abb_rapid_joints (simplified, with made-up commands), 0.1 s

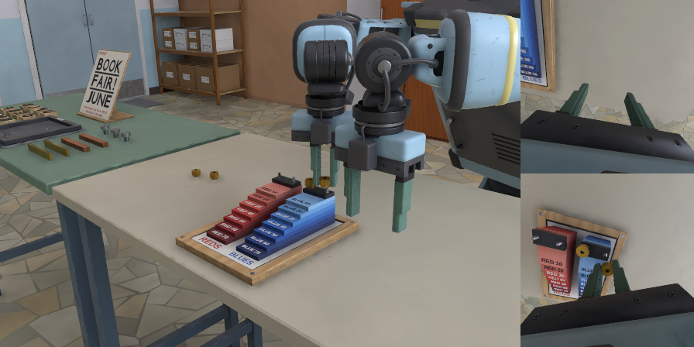R joints 121 -11 -98 51 -80 87 -166, 552 93 110, 0 -1 -100, -74 68 -1, 19. L joints 124 42 -98 75 97 -90 52, 600 311 136, 0 -1 -100, -33 94 -1, 66. Torso joints 424. Base. Camera 994 852 434, -36 -87 -33, -92 40 -5
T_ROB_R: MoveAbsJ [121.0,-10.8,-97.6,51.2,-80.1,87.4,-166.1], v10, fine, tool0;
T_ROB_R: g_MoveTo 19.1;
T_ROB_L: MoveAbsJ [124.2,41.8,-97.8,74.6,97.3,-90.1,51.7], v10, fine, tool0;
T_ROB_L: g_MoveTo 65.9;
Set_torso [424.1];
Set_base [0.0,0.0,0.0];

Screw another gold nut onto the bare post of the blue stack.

T_ROB_R: MoveAbsJ [121.2,-8.7,-97.6,55.2,-80.2,87.0,-164.1], v200, fine, tool0;
T_ROB_R: g_MoveTo 0.4;
Set_base [0.0,-0.1,0.0];
